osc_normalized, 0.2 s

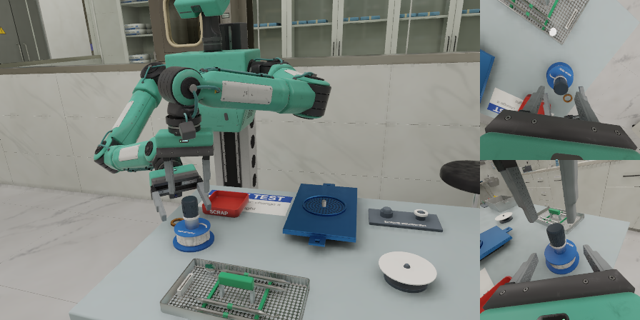R 722 194 62, 66 63 -40, 69 -72 1, 93. L 746 222 130, 1 -2 -100, 37 -93 3, 62. Base. Camera 1339 556 419, -89 -32 -33, -33 94 -5

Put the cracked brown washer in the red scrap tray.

[-0.056, -0.075, 0.054, -0.103, 0.138, -0.076, -0.52, -0.053, 0.085, 0.114, -0.152, -0.065, 0.080, -0.20, 0.000, 0.000, 0.000]
